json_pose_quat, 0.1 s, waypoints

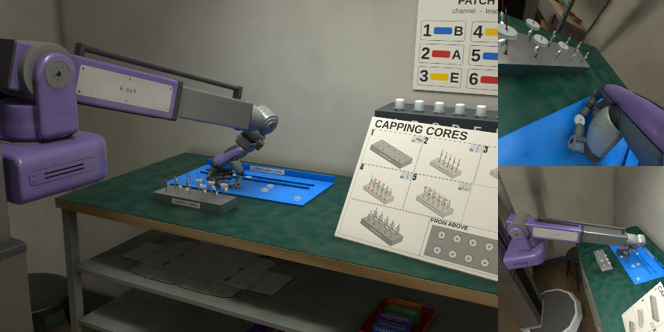R 676 19 803, 0 0 -100, -61 79 0, 2, tips 18 31 103, 19 62 104, 6 34 83, -8 31 75, -18 31 67. Base. Camera -695 -1067 1341, 78 57 -26, 59 -81 0
{"arm": {"position": [0.676, 0.019, 0.803], "rotation": [0.000, 0.322, -0.947, -0.001], "gripper": 0.002, "thumb": [0.018, 0.031, 0.103], "index": [0.019, 0.062, 0.104], "middle": [0.006, 0.034, 0.083], "ring": [-0.008, 0.031, 0.075], "little": [-0.018, 0.031, 0.067]}, "base": [0.000, 0.000, 0.000]}

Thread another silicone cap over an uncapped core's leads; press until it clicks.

{"arm": {"position": [0.676, 0.019, 0.805], "rotation": [0.001, 0.320, -0.947, 0.000], "gripper": 0.000, "thumb": [0.018, 0.035, 0.102], "index": [0.019, 0.058, 0.103], "middle": [0.006, 0.032, 0.078], "ring": [-0.008, 0.030, 0.071], "little": [-0.016, 0.031, 0.063]}}
